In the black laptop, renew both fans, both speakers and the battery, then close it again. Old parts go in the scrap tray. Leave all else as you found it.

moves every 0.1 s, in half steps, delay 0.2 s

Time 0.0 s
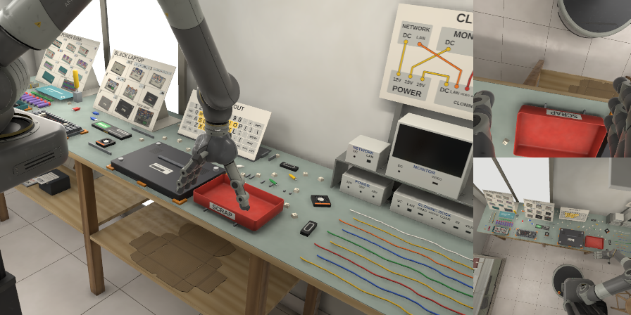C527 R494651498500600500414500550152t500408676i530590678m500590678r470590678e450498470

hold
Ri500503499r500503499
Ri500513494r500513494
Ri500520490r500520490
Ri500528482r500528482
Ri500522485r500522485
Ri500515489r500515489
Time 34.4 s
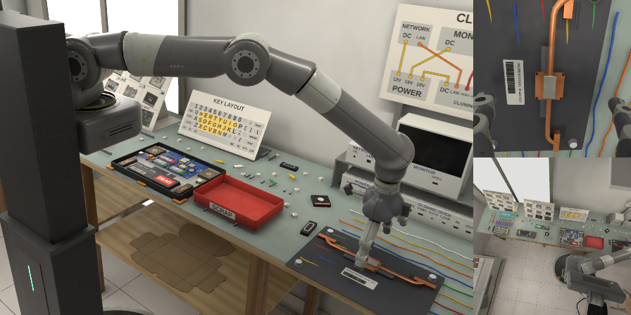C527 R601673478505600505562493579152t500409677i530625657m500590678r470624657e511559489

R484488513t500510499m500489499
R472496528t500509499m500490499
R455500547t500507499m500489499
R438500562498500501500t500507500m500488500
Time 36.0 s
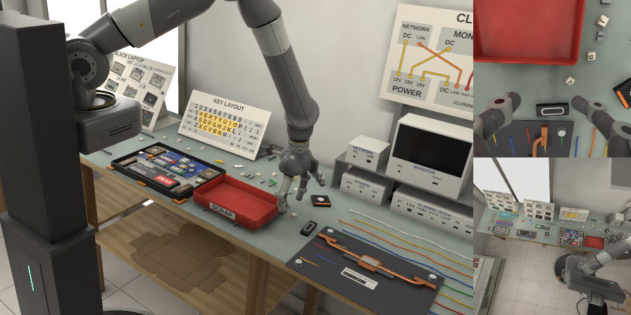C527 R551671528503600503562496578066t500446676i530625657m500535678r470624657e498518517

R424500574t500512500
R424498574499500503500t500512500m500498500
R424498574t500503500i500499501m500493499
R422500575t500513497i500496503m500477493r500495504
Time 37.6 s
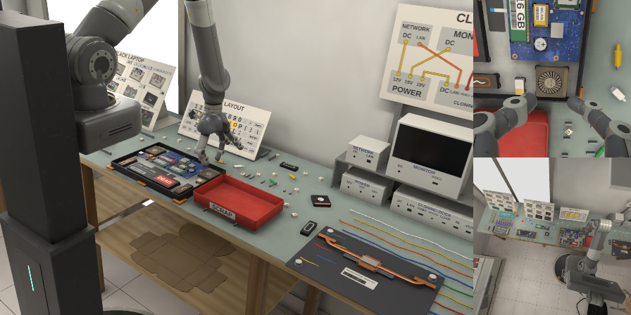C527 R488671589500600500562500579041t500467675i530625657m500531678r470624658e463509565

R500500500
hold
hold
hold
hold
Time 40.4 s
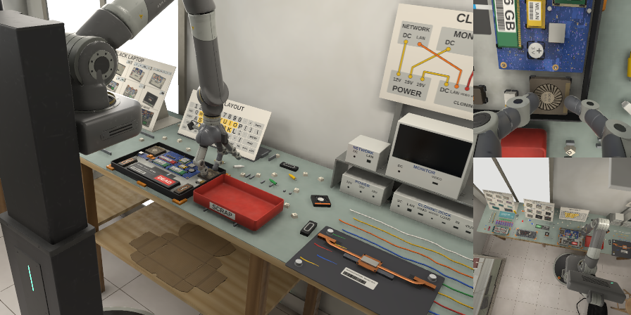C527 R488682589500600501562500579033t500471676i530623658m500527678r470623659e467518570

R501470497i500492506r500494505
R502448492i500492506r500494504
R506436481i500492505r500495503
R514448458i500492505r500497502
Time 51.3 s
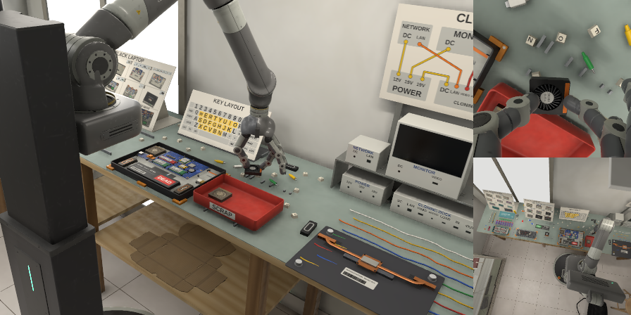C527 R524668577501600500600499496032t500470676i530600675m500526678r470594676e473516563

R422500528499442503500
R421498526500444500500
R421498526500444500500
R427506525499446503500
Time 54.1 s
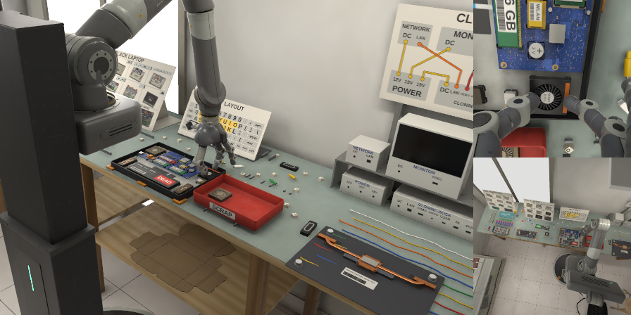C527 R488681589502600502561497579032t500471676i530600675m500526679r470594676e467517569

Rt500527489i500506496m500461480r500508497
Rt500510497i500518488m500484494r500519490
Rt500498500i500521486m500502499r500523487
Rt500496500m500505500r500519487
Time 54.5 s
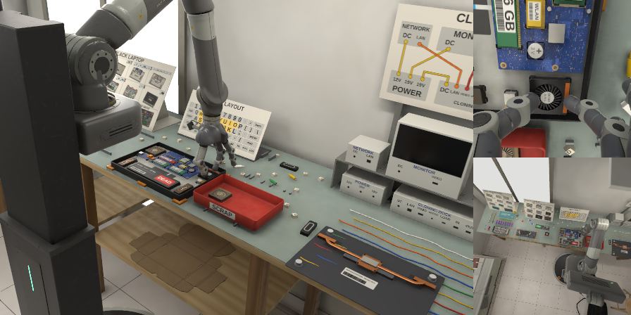C527 R488682590501600500562499579032t500470676i530602673m500526679r470599674e466518570

Ri500511491m500506500r500514489
Rt500496500m500505500
Rt500499500m500502500
Rt500499500
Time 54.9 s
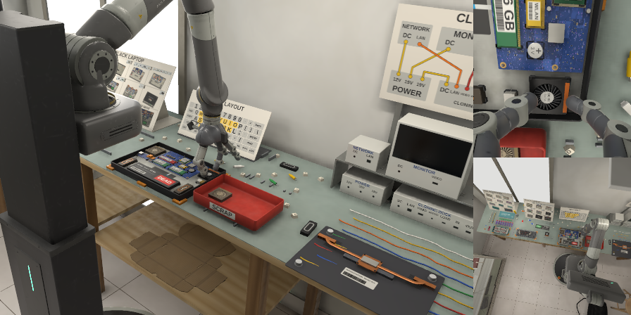C527 R488682590501600500562499579040t500468676i530622659m500530678r470621660e466518570

Rm500499500
Rt500501500
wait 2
R500486500t500499500
R498472501t500499500
R487470509
R473476521
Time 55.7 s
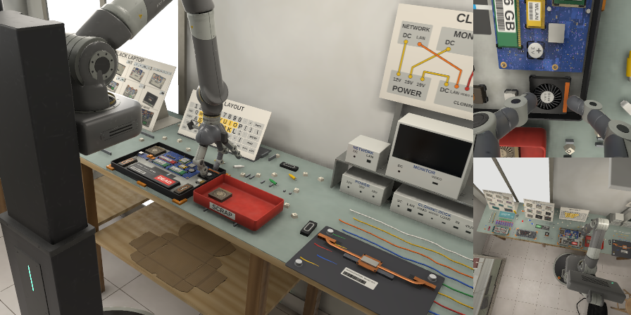C527 R488681590501600500562500579040t500467676i530625657m500531678r470624657e466517570

R453486539
R432496552
R419500561
R413500567
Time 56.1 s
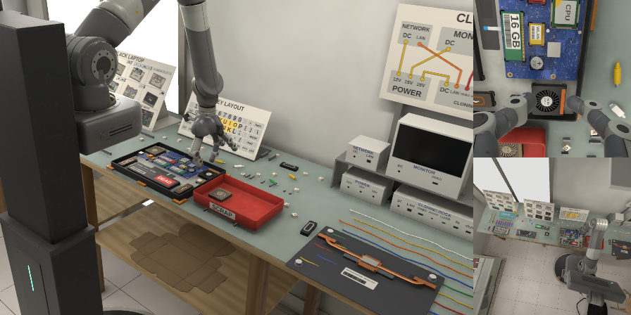C527 R482676594501600500562499579041t500466676i530625657m500531678r470624657e459513571

R413500567
R413500567
R413500567
R413500567
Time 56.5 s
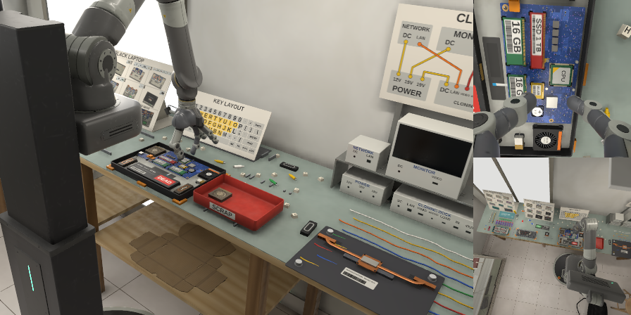C527 R464676609501600500562500579041t500466676i530625657m500531678r470624657e443514580

R416500563
R421500560
R435504548501498502500
R454508536
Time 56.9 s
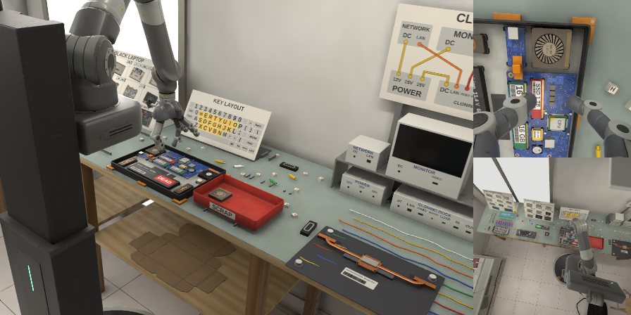C527 R444676624501600500562500578041t500466676i530625657m500531678r470624657e425517586

R476520519
R492530506
R498528501
R500518500
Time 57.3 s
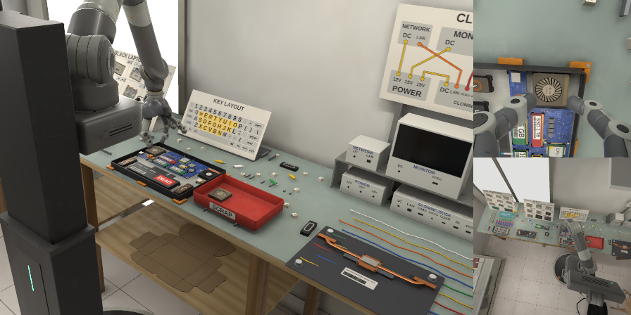C527 R434678632500600500561500579041t500466676i530625657m500531678r470624657e417521589

R500508500
hold
hold
Rt500505500m500495500
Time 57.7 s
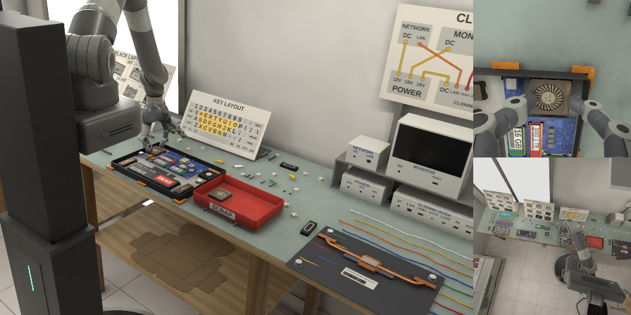C527 R433682632500600500561500579041t500467676i530625657m500531678r470624657e418524591

hold
Rm500495500
Rt500505500m500495500
Rt500505500m500495500
Rt500499500m500495500
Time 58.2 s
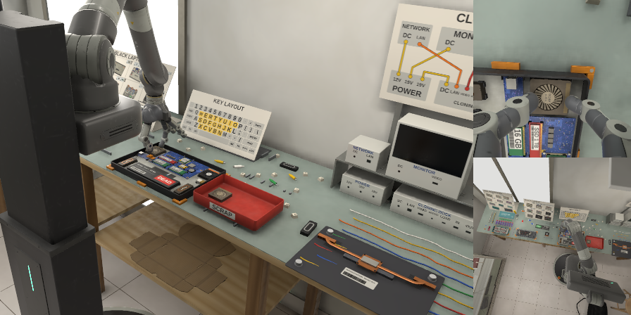C527 R433682632500600500561500579035t500470676i530625657m500528678r470624657e418524591

Rt500506498i500499501m500490497r500499501
Rt500520493i500495505m500470488r500494505
Rt500532486i500493506m500454475r500493506
Rt500536484i500493506m500450471r500492506
R501496497i500492506r500492506
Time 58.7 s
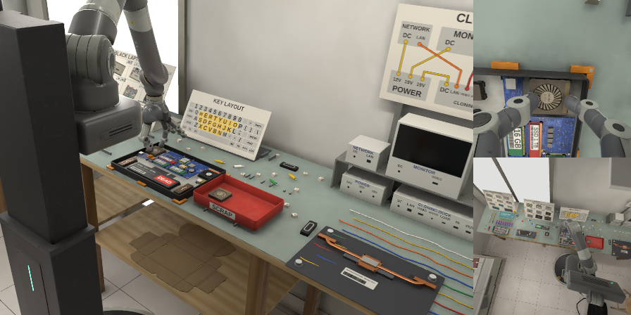C527 R433682632500600500561500579033t500470676i530623659m500526679r470621660e418524591

R501482497i500492506r500492506
R503460496i500492506r500492505
R507440492i500492505r500492505
R520440478i500492505r500492505
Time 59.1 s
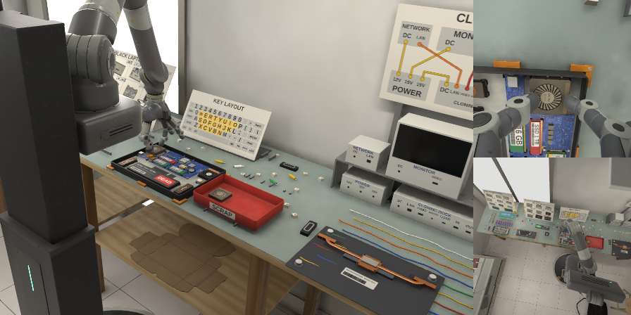C527 R433679632500600500561500579032t500471676i530613666m500526679r470612667e418523590

R537456460i500493504r500492505
R556476443i500493504r500492505
R567492430
R570498424i500495502r500496502
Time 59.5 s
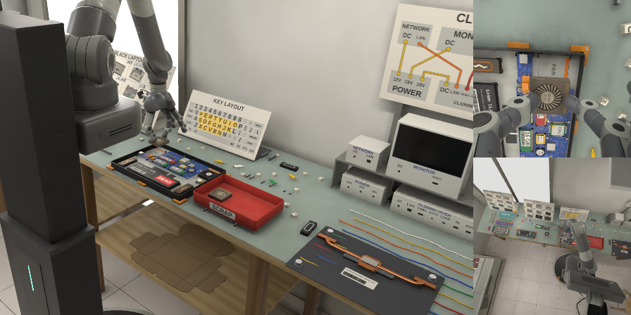C527 R439668625500600501561499579032t500471676i530604672m500526679r470602673e420512584

R572500423
R572500423i500496501
R573500425i500496502r500498500
R573500425
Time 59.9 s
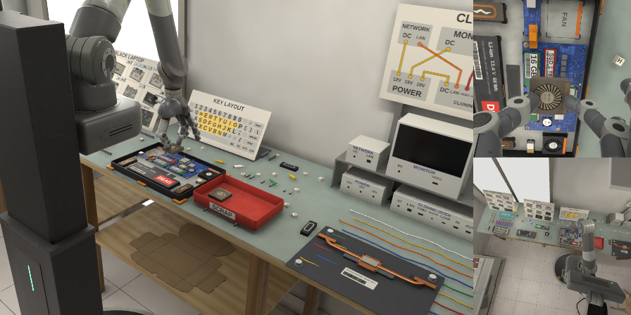C527 R455668608500600501561500579032t500471676i530598675m500526679r470597676e434507578

R572500423
R571498421
R572498423
R574500422
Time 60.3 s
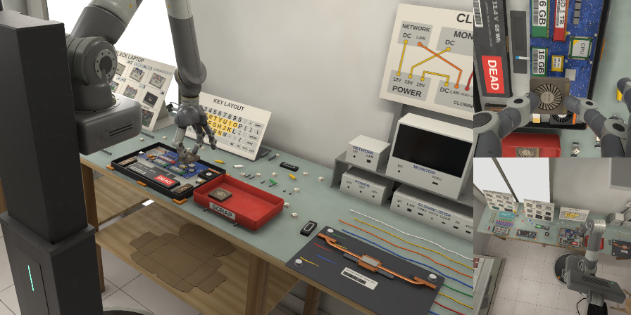C527 R469668594500600501561500579032t500471676i530595676m500526679r470595676e450505569

R572502423497500499500
R572500423
R572500423
R572500423
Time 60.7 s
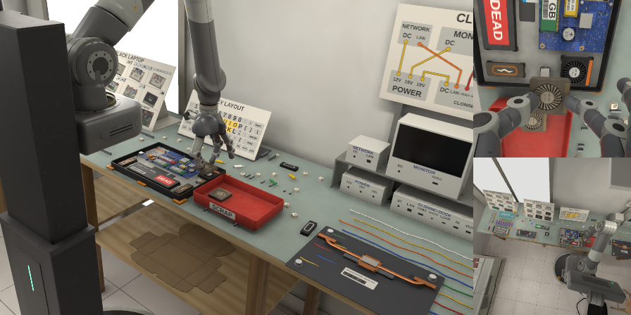C527 R488668574500600500561500579032t500471676i530594677m500526679r470595676e464504558

R572500423
R572498423e544504442
R570498424e541506442
R568500428e536508444
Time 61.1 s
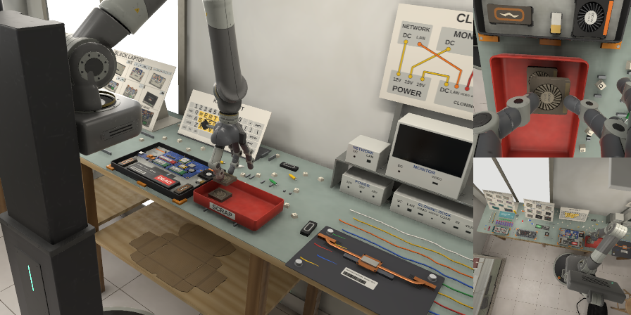C527 R504668557500600500561500579032t500471676i530594677m500526679r470595676e476504545

R561500436e530508450
R546498450e521506464
R530500468e513506477
R516500483e508504489
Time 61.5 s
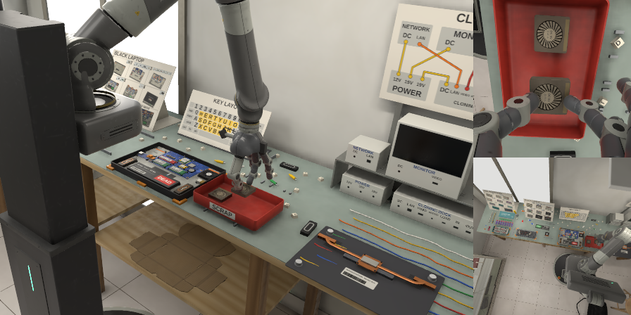C527 R518668541500600500561500579032t500471676i530594677m500526679r470595676e484506532

Re501500497
hold
R500500500
hold
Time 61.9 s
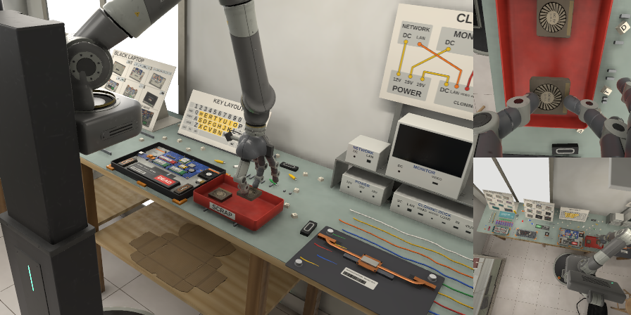C527 R521668538500600500561500579032t500471676i530594677m500526679r470595676e486506529

R505500497
R515500490
R524502481
R530508475
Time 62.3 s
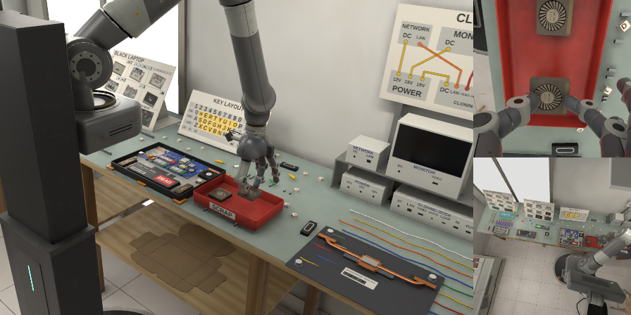C527 R522668538500600499561500579032t500471676i530594677m500526679r470595676e486507528

R527522479
R515540490
R505548497
R500546500
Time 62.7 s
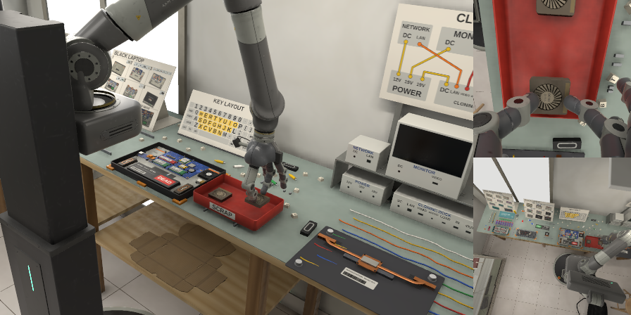C527 R527670533500600499561500579032t500471676i530594677m500526679r470595676e490510525

R500534500502500499500
R499522498
R499510498t500532486i500503498m500454475r500502499
R498504501t500519493i500515492m500472488r500512494
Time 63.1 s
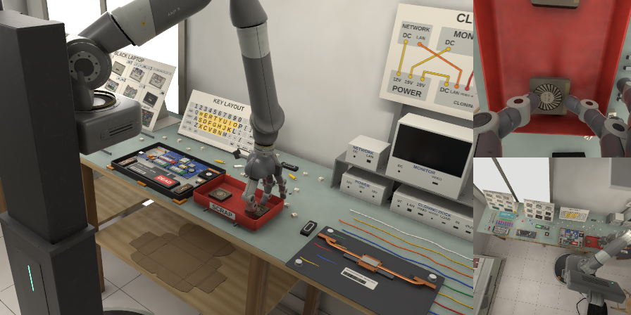C527 R528680533500600500561500579032t500471676i530594677m500526679r470595676e496518525

Rt500502498i500524486m500496497r500522487
Rt500496500i500521486m500505500r500521487
Rt500495500i500515489m500506500r500516489
Rm500507500r500510492
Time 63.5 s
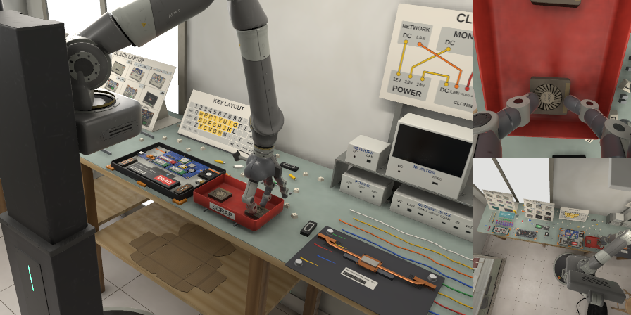C527 R528681533500600500561500579033t500470676i530612667m500526678r470610668e496519525

Rt500498500i500509492m500503500r500507494
Ri500505496
Ri500505496m500499500
hold
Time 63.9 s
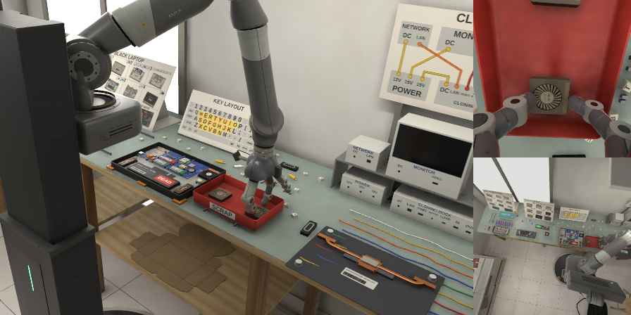C527 R528681533500600500561500579043t500466676i530620661m500532678r470623658e496519525

hold
R500484500
R500468500
R496452502500498500500
R492444506500496500500
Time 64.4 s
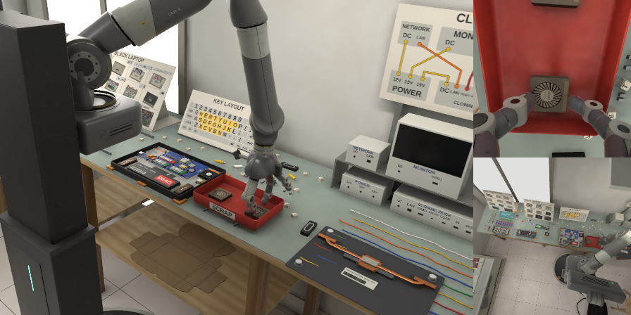C527 R528679533500600500561500579042t500467676i530623658m500531678r470625657e496518525

R476458519500486500500
R456480532498474501500
R436494550498462501500
R422500562500454500500
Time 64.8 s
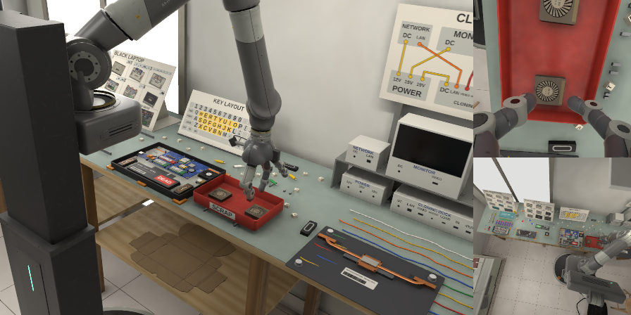C527 R526670535501600500557499582042t500467676i530623658m500531678r470625657e489509525

R416500568500450500500
R413500567498448501500
R413500567498450501500
R415500566501450502500
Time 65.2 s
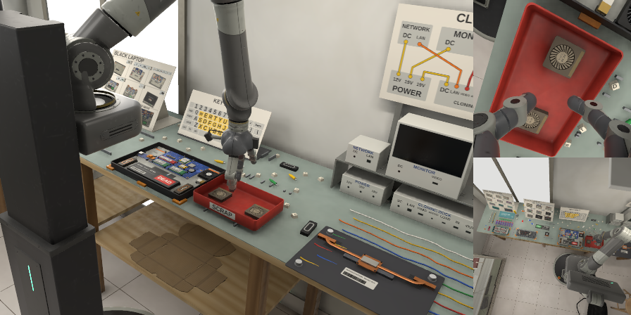C527 R507669549501600500521500598042t500467676i530623658m500531678r470625657e483505534

R415500566501450502500
R415500566500450500500
R413500567500450500500
R414500568500448500500
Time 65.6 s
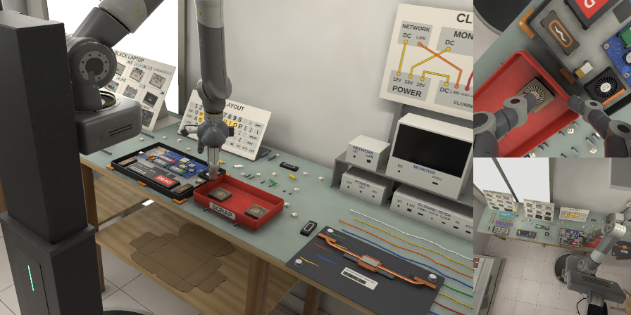C527 R488669564500600500482500598042t500467676i530623658m500531678r470625657e474504547

R415500566501448502500
R415500566501450502500
R415500566500450500500
R416500568500450500500
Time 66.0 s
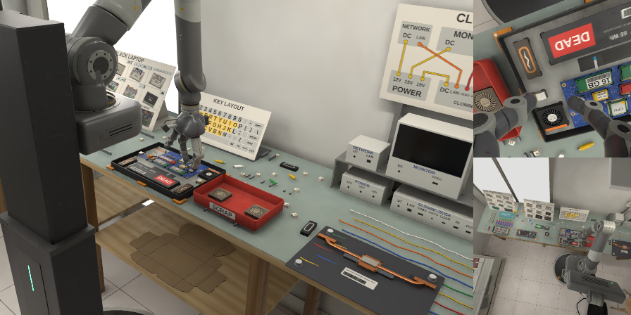C527 R469669579500600500445500583042t500467676i530623658m500531678r470625657e461503560

R413500567500450500500
R415500566500450500500e439506535
R415500566501450502500e444508532
R415500566501450502500e453510527
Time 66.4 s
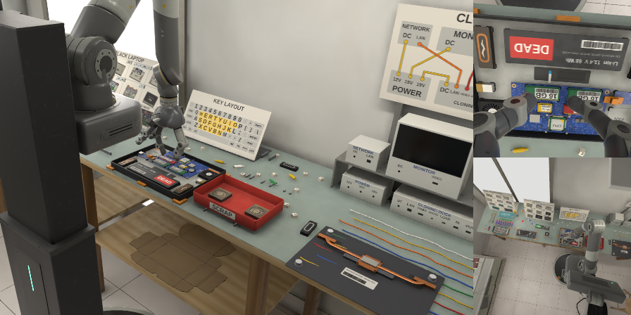C527 R452669592500600500420501560042t500467676i530623658m500531678r470625657e447504570

R415500566500448500500
R415498566500448500500
R415498566500450500500
R416500568501450502500
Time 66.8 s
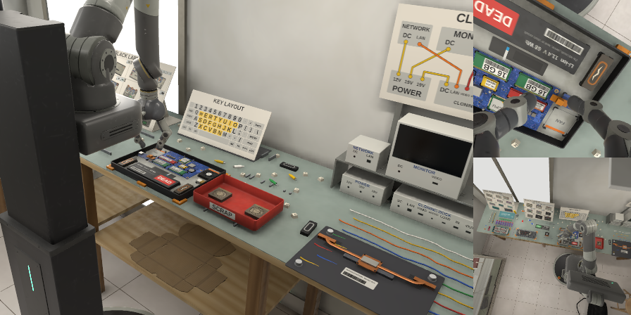C527 R430669609500600500402500518042t500467676i530623658m500531678r470625657e436506576

R415500566501450502500
R415500566500450500500
R415500566502450499500
R414500568503450501500
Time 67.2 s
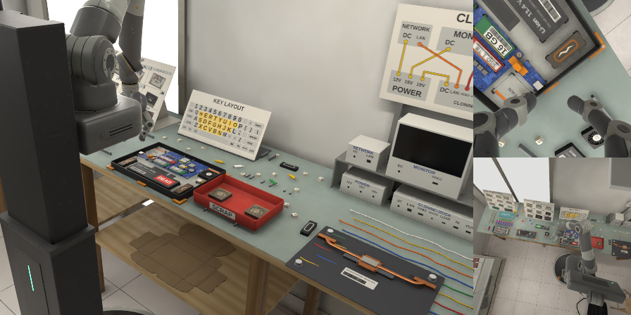C527 R411669624500600499402500479042t500467676i530623658m500531678r470625657e429511582

R416500568501450502500
R417500565501450502500
R425504558500456500500
R433508549500462500500
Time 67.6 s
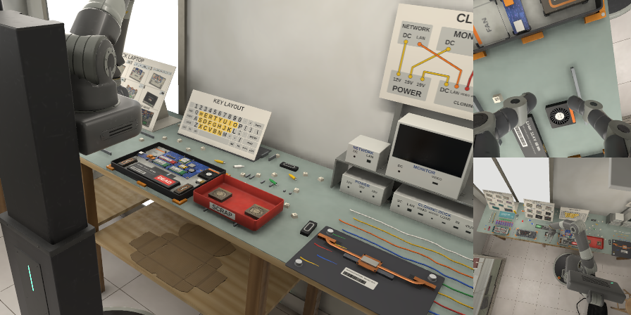C527 R395669637500600499415500447042t500467676i530623658m500531678r470625657e423519588

R455512535503474501500
R475512520503484501500
R490508507
hold
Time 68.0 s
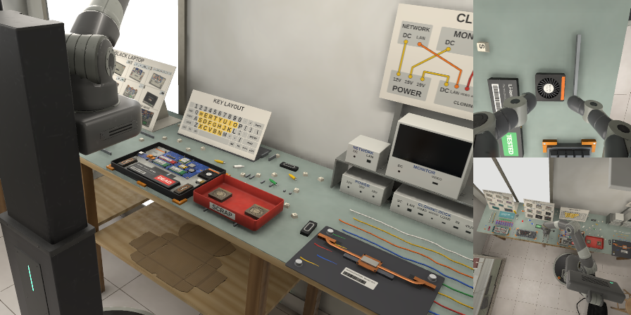C527 R380671648500600499434500425042t500467676i530623658m500531678r470625657e418529593

R500500500
hold
R500502500
R500516500
R498532501
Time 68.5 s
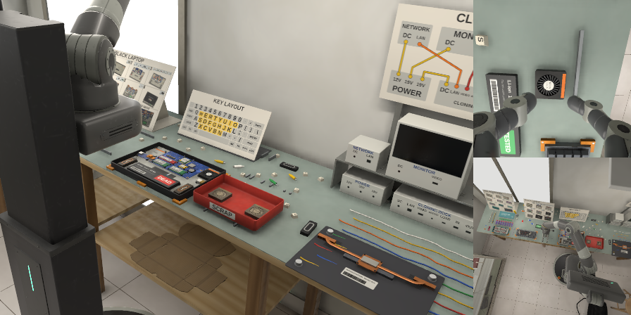C527 R379672650500600500437500423042t500467676i530623658m500531678r470625657e417530594

R500548500
R500552500
R502540499
R500524500
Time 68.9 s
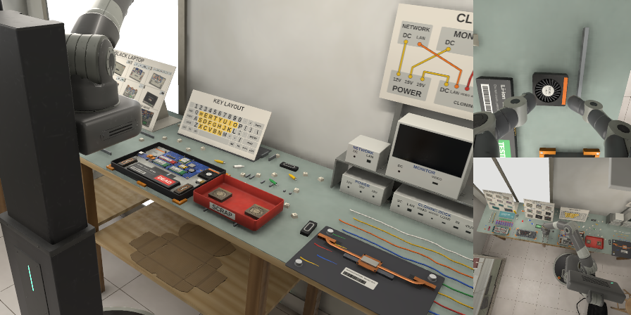C527 R379680650500600500436500423042t500467676i530623658m500531678r470625657e416535596

hold
hold
R499502498
hold
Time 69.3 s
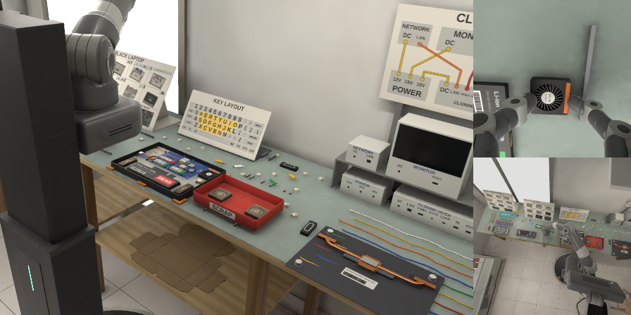C527 R379684650500600500436500423041t500467676i530623658m500531678r470625657e415540598

Rt500504500m500496500
Rm500495500
hold
Rt500504500m500495500
Rt500504500m500495500
Rt500504500m500495500
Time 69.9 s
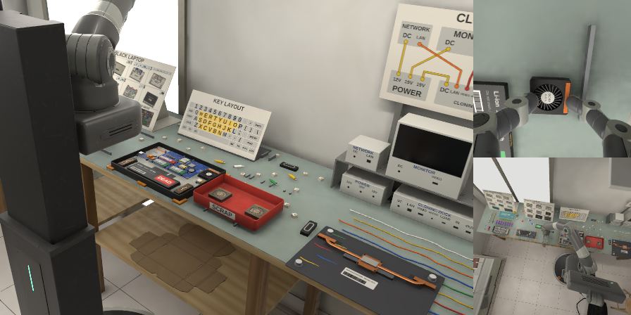C527 R379684650500600500437500423036t500469676i530623658m500529678r470625657e415540598

Rt500499500m500495500
Rt500499500m500495500
Rt500513496i500499500m500481493r500497503
Rt500526490i500496503m500464483r500494505
R503500501t500537484i500493506m500450471r500493506
R503488501i500493505r500492506
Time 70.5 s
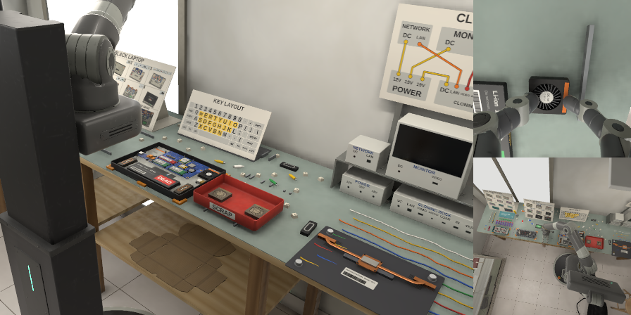C527 R378684650500600500437500423033t500469676i530622659m500525678r470624657e415540598

R503470501i500495504r500492506
R502442499500504500500i500495503r500492506
R508426498500512500500i500494504r500492505
R518438495500526500500r500492505
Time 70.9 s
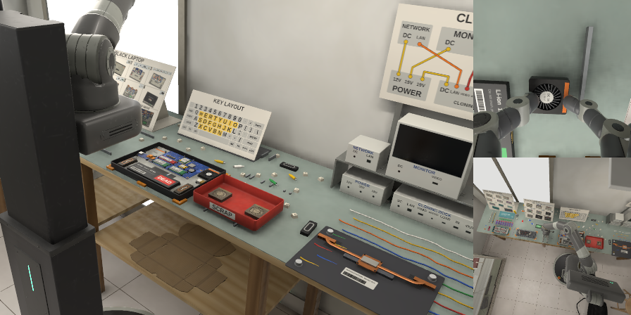C527 R379681650500600500436500423032t500470676i530612667m500525678r470615664e416537597

R525460491500542500500i500494504r500492505
R531482490500552500500r500492505
R536494490498558501500r500492505
R539500488497560499500i500499500r500493504
